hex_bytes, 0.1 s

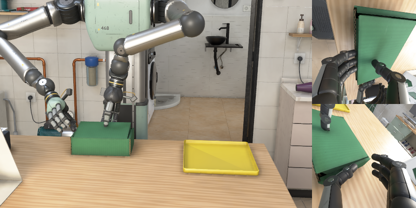R -335 500 1558, 52 53 -66, -49 -45 -75, 34, tips 0 -25 144, 23 27 146, 0 27 146, -23 27 147. L -191 498 1620, -22 96 -19, -4 -20 -98, 35, tips 0 28 144, 23 -27 146, 0 -25 146, -23 -24 146. Base. Camera 595, 0 25 97, 100 -1 0

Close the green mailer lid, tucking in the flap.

8008008008008008009258007E98028008008008008008008008008008008008008368047F3C1D80082080A8008008008007EF8078007EF80A800800800
